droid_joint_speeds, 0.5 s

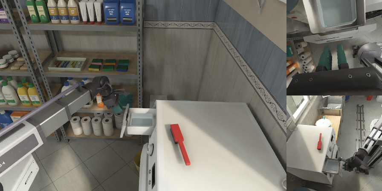R joints -61 109 109 -21 -78 62, 426 541 1148, 41 1 -91, 1 -100 0, 16. Torso joints 845. Base. Camera 603 -266 1869, -4 79 -61, 100 5 0

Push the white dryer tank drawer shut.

[0.00, 0.000, 0.000, 0.00, 0.00, 0.00, 0.83, -0.077, 0.000, 0.000, 0.000]
